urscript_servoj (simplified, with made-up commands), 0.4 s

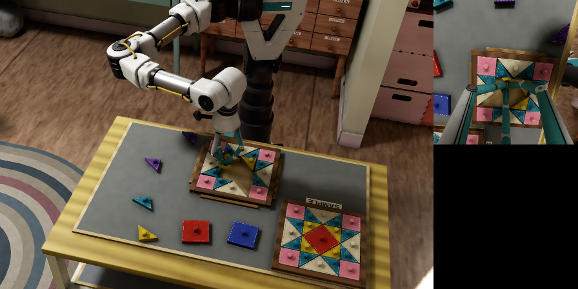R joints 82 54 -71 101 -96 100 90, 516 -225 893, -1 0 -100, -72 70 1, 4, tips 0 -5 200, 7 8 200, -8 5 200. Torso joints 288. Base. Camera 1579 -434 1992, -71 13 -69, 13 99 5
servoj([1.4304, 0.9401, -1.2333, 1.7673, -1.6727, 1.7532, 1.5669])
rq_move(249)
set_thumb([0.000, -0.005, 0.200])
set_index([0.007, 0.008, 0.200])
set_middle([-0.008, 0.005, 0.200])
set_torso([0.288])
set_base([0.000, 0.000, 0.0000])

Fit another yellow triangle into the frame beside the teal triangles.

servoj([1.4162, 0.8873, -1.2452, 1.7153, -1.7070, 1.7287, 1.6079])
rq_move(238)
set_thumb([0.000, 0.012, 0.193])
set_index([-0.010, -0.006, 0.192])
set_middle([0.011, -0.006, 0.191])
set_base([0.000, 0.000, 0.0003])
